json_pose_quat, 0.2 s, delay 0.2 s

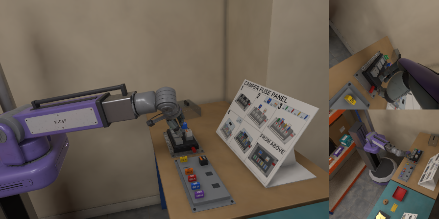R 639 -73 124, 38 0 -92, 2 100 1, 18, tips 15 32 122, 24 64 123, 7 64 123, -9 31 78, -18 32 70. Base. Camera 440 -820 530, 18 92 -36, 97 -23 -9
{"arm": {"position": [0.639, -0.073, 0.124], "rotation": [0.194, 0.009, 0.981, 0.004], "gripper": 0.018, "thumb": [0.015, 0.032, 0.122], "index": [0.024, 0.064, 0.123], "middle": [0.007, 0.064, 0.123], "ring": [-0.009, 0.031, 0.078], "little": [-0.018, 0.032, 0.070]}, "base": [0.000, 0.000, 0.000]}

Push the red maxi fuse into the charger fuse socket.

{"arm": {"position": [0.629, -0.173, 0.103], "rotation": [0.194, 0.028, 0.981, -0.005], "thumb": [0.015, 0.031, 0.122], "middle": [0.007, 0.065, 0.123], "ring": [-0.008, 0.031, 0.077]}}
